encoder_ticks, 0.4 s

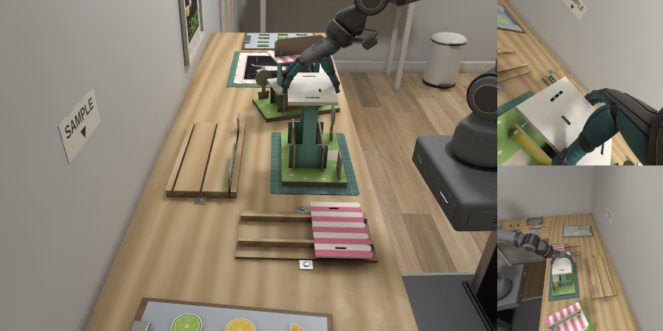R joints 48 -11 41 117 18 36 -15, 469 -2 1000, 1 1 -100, 100 -2 1, 81, tips 13 -15 101, 18 95 100, 4 92 104. Torso joints 468. Base. Camera 609 879 1385, 0 -84 -55, -100 1 -1
2594,1920,2512,3374,2253,2453,1874,81,13,-15,101,18,95,100,4,92,104,468,0,0,2048

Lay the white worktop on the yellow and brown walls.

2586,1955,2521,3431,2249,2367,1869,81,12,-11,102,18,90,102,4,85,105,468,0,0,2048
